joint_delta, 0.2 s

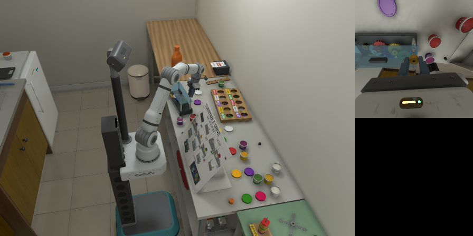R joints -44 34 82 7 76 -153, 444 410 182, -23 -6 -97, 25 -97 0, 25. Torso joints 606. Base. Camera -8 -1206 1462, 16 72 -67, 98 -20 1

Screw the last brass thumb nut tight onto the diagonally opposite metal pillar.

R501510510500480497496 B500500500
